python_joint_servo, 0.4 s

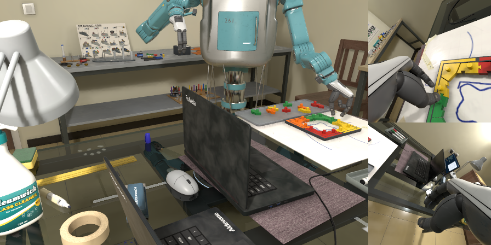R joints 36 46 -24 131 46 -94 33, 439 -229 290, 0 0 -100, 97 26 0, 31, tips 15 24 124, 24 70 125, 6 70 125. L joints 22 16 -2 80 -19 -90 79, 472 426 48, 0 -3 -100, -15 -99 3, 9, tips 15 -29 124, 15 -61 125, 6 -44 71. Torso joints 363. Base. Camera 1711 6 469, -91 -16 -37, -17 99 -1
right.servo_j([0.625, 0.806, -0.411, 2.285, 0.797, -1.636, 0.569])
right.gripper.move(0.031)
right.move_thumb(0.015, 0.024, 0.124)
right.move_index(0.024, 0.070, 0.125)
right.move_middle(0.006, 0.070, 0.125)
left.servo_j([0.381, 0.272, -0.038, 1.399, -0.331, -1.576, 1.372])
left.gripper.move(0.009)
left.move_thumb(0.015, -0.029, 0.124)
left.move_index(0.015, -0.061, 0.125)
left.move_middle(0.006, -0.044, 0.071)
torso.move(0.363)
base.move(0.000, 0.000, 0.000)

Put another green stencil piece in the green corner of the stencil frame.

right.gripper.move(0.032)
left.servo_j([0.065, 0.230, -0.114, 1.865, -0.392, -1.696, 1.335])
left.gripper.move(0.012)
left.move_thumb(0.015, -0.028, 0.124)
left.move_index(0.015, -0.066, 0.126)
left.move_middle(0.006, -0.044, 0.074)
